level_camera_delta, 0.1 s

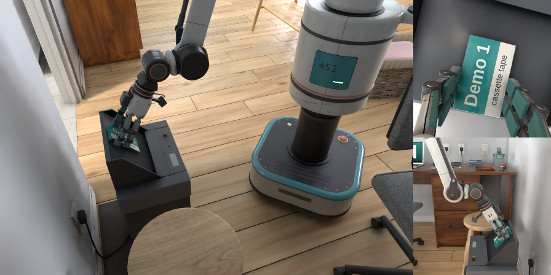R -276 627 723, -51 84 -18, 33 0 -95, 70. Camera 1181, -1 67 75, 100 1 0

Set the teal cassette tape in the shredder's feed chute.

R499501498500499500496
